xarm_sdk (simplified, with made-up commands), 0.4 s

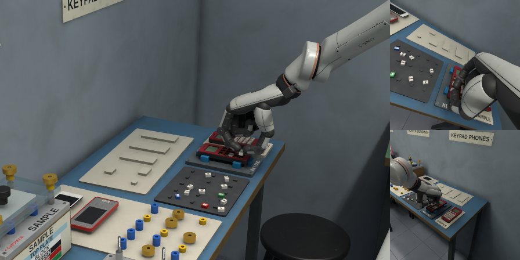R 565 -76 44, 5 10 -99, 100 -2 4, 0, tips 25 53 155, 27 79 157, 9 64 91, -15 60 81, -31 59 74. Base. Camera 42 1292 705, 40 -83 -38, -89 -45 5
arm.set_servo_cartesian([564.8, -76.1, 43.9, 177.5, -6.0, 89.3])
arm.set_gripper_position(0)
arm.move_thumb(24.6, 53.3, 154.5)
arm.move_index(26.6, 78.8, 156.5)
arm.move_middle(9.4, 63.5, 91.4)
arm.move_ring(-14.5, 59.6, 81.3)
arm.move_little(-31.0, 58.5, 73.7)
base.move(0.0, 0.0, 0.0)

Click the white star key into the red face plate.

arm.set_servo_cartesian([566.8, -79.8, 38.3, 177.2, -6.1, 89.8])
arm.move_thumb(25.3, 57.4, 152.6)
arm.move_index(27.1, 75.1, 154.6)
arm.move_middle(9.4, 63.5, 91.3)
arm.move_ring(-14.3, 59.3, 81.4)
arm.move_little(-30.2, 58.2, 74.4)
base.move(0.1, -0.1, 0.0)
